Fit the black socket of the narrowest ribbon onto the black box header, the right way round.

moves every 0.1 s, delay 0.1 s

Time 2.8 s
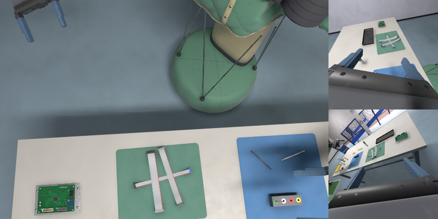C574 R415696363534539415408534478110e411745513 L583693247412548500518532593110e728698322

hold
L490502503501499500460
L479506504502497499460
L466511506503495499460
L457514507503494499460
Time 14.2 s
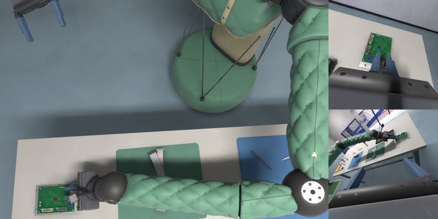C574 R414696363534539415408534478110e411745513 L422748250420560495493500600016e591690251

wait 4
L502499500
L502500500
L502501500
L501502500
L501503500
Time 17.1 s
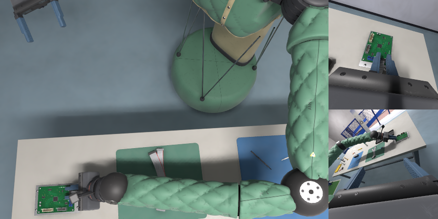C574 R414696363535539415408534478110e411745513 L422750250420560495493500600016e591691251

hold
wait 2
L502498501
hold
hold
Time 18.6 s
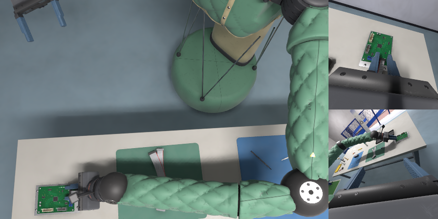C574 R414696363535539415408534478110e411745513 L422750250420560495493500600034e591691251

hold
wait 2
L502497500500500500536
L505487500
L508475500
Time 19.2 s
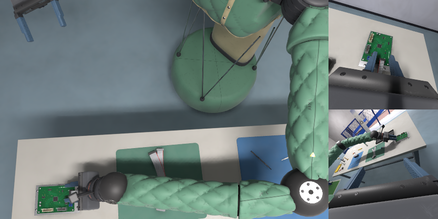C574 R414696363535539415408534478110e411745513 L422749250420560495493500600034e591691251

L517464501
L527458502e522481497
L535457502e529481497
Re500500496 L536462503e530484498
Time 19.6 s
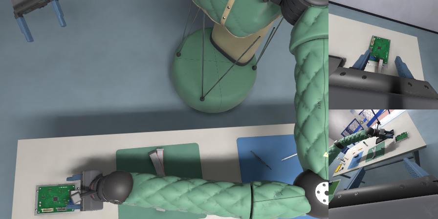C574 R414696363535539415408534478110e411745513 L431734250420560494493500600070e603683250

L531471503e524489500
Re499505493 L523480502e516494500
L511490501
L504494500
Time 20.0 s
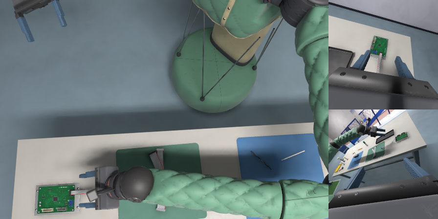C574 R414695363534539415408534478110e411745513 L442722251420560494493500600070e612678250

hold
hold
hold
L501499501
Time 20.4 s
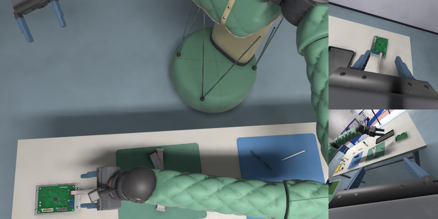C574 R414696363535539415408534478110e411745513 L442723251420560494493500600070e613679250

hold
L500499501
hold
hold
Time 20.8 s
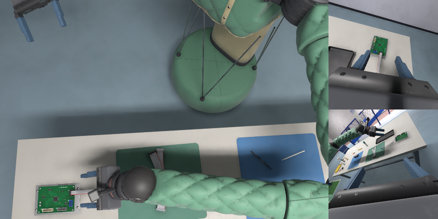C574 R414696363534539415408534478110e411745513 L442723251420560495493500600070e612679250

hold
hold
hold
hold
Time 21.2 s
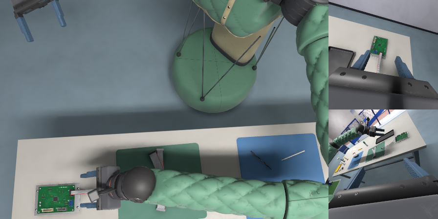C574 R414696363534539415408534478110e411745513 L442723251420560495493500600070e612679250

hold
hold
hold
hold
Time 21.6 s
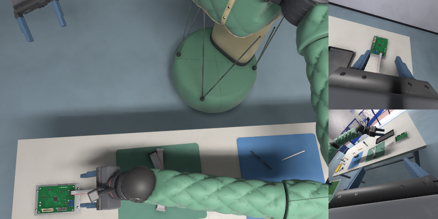C574 R414696363534539415408534478110e411745513 L442723251420560495493500600070e612679250

done
